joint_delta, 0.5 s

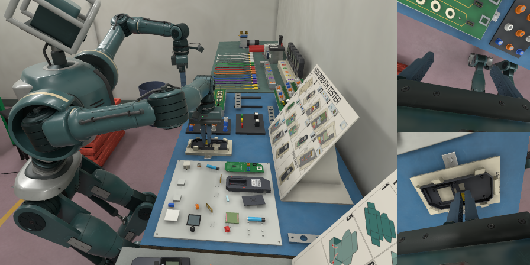R joints 100 8 -103 84 -80 80 -6, 460 23 31, 0 0 -100, -98 18 -1, 6. L joints -26 117 34 112 114 -86 35, 388 343 146, 0 0 -100, 0 -100 0, 110. Torso joints 270. Base. Camera 403 -881 567, 3 87 -49, 100 -6 -5

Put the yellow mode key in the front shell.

R495499496500495495501501 B500500500
